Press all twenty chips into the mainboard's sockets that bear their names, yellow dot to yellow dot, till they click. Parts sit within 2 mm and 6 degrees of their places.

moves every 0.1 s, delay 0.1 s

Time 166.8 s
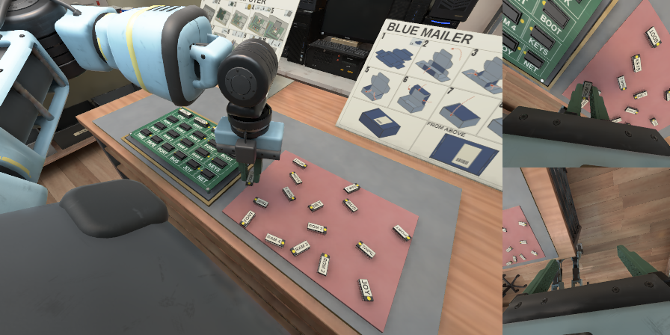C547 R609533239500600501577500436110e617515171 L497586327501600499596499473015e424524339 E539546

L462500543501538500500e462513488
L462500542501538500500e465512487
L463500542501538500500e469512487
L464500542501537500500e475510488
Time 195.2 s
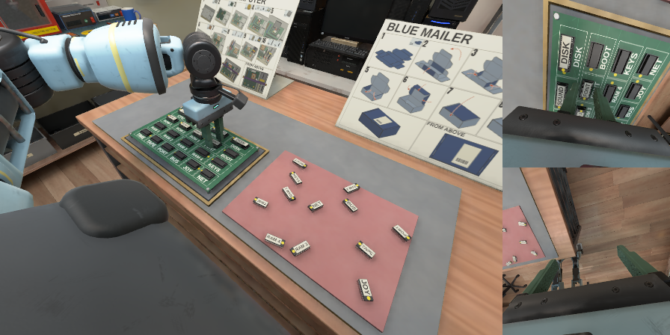C547 R609534239500600501577500436110e617515171 L475594363499600500437499423029e404534333 E539546

L500500500
hold
hold
L500493500
L500487500
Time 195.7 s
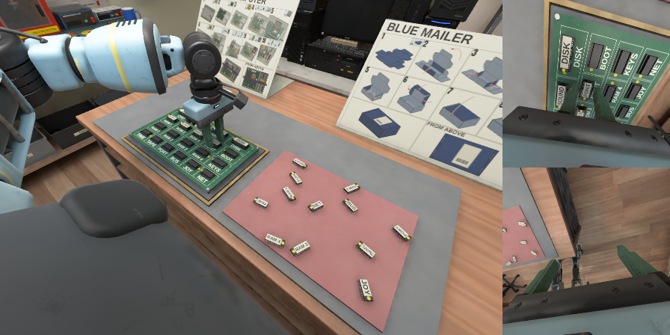C547 R609534239500600501577500436110e617515171 L475594363499600500437499423029e404534333 E539546

L505484499
L511485496
L522488493500501500500e516489506
L532492490500502500500
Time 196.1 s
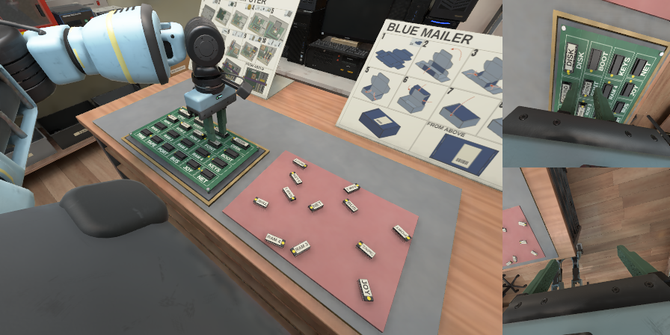C547 R609534239500600501577500436110e617515171 L478588362500600500437500423029e406533334 E539546

L543495488500503500500
L550498486500503500500
L554500485500503500500e548491511
L554502484500503500500e549491508
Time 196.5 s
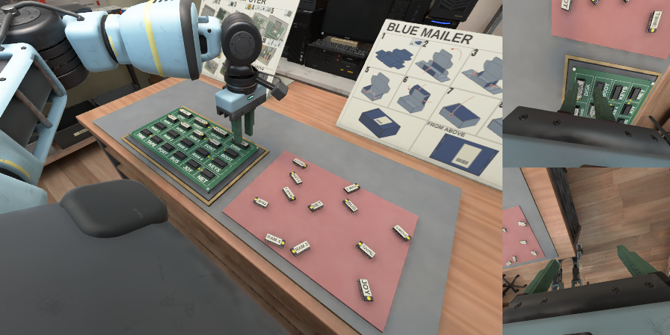C547 R609534239500600501577500436110e617515171 L497586356500600500434500425029e420528338 E539546

L553505485500503500500e549494505
L552509485e550500503
L546513487500502500500e545504501
L538514489500503499500e536505499
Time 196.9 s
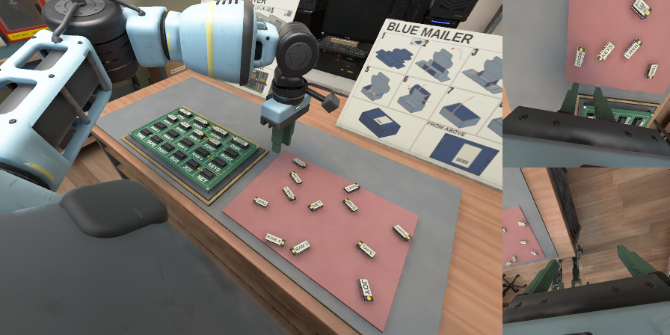C547 R609533239500600501577500436110e617515171 L520589350499600500431499428029e442526341 E539547

L526512492e524503498
L515509495e515504499
L507502499
L502501500500500500500
